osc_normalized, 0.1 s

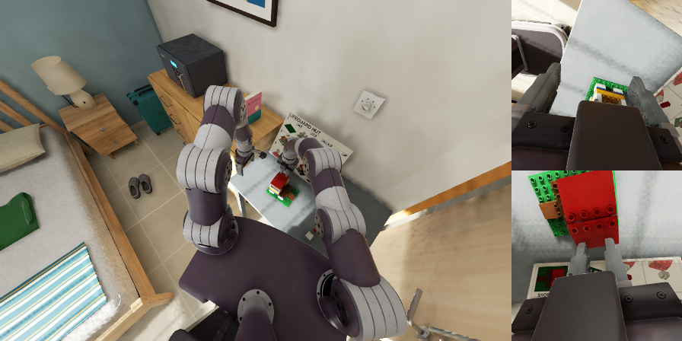R 512 99 145, -1 0 -100, 23 97 -1, 24. L 422 287 204, 1 0 -100, 100 -9 1, 94. Base. Camera 6 32 935, 48 23 -85, 43 -90 0

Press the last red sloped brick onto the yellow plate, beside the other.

[0.001, 0.002, -0.030, 0.000, 0.000, 0.000, 0.50, 0.000, 0.000, 0.000, 0.000, 0.000, 0.000, -1.00, 0.000, 0.000, 0.000]
